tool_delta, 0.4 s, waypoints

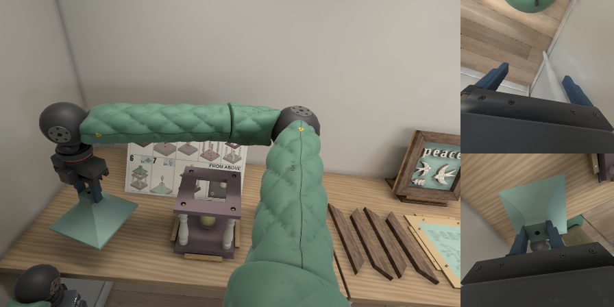R -305 488 428, 0 100 0, 95 0 -31, 36. L -388 850 272, 0 100 0, -99 0 -13, 110. Camera 1528, 7 59 80, 99 -12 0

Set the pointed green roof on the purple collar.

R513527412500501492464 L500500500500500500500
